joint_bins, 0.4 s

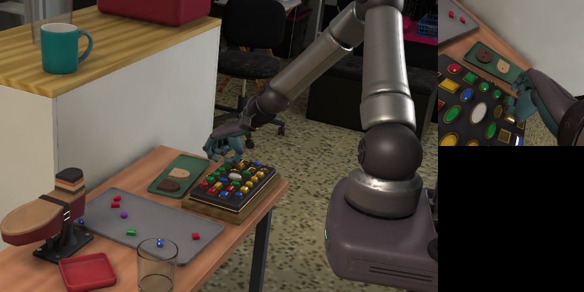R joints 79 49 33 105 18 4 -64, 427 -358 828, 0 0 -100, 96 -27 0, 6, tips 17 33 103, 18 65 108, 7 44 74, -10 40 66, -21 39 60. Torso joints 664. Camera 209 1179 1584, 13 -90 -41, -98 -18 8

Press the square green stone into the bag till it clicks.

119 122 133 129 128 133 131 40 128 126 129 128 128 128 128 128 128 128 128 128 128 128 128 128
